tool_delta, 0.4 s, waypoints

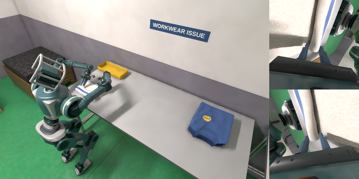R -376 1072 1185, -43 67 -61, 39 74 54, 35. L -573 1076 1319, -41 69 -59, -40 -72 -57, 35. Base. Camera 1923, 0 66 75, 100 0 0

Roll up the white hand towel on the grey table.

R499542442445500500502 L498455439554500500502 B500500500
